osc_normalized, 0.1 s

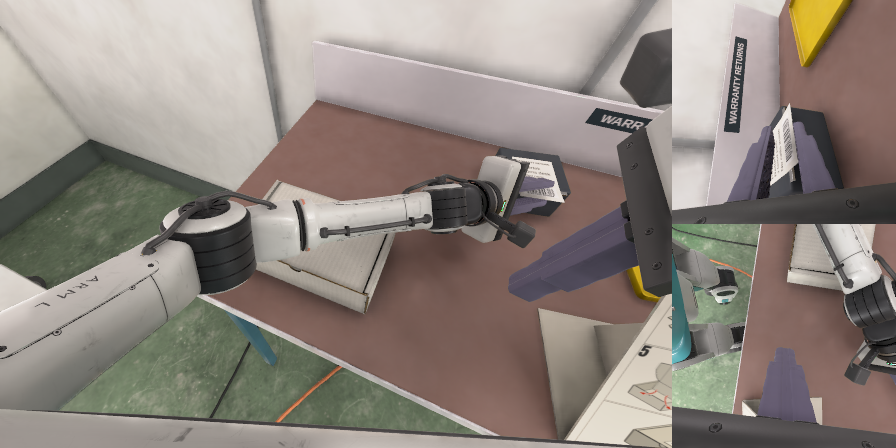R 281 -176 223, 7 20 -98, 94 -35 0, 0. L 536 -347 88, 44 -84 -31, -47 8 -88, 24. Head 3 53. Camera 144 4 493, 60 3 -80, 5 -100 0

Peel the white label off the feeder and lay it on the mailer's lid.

[0.000, 0.000, 0.000, 0.000, 0.000, 0.000, 1.00, 0.000, 0.000, 0.000, 0.000, 0.000, 0.000, 1.00, 0.000, 0.000]
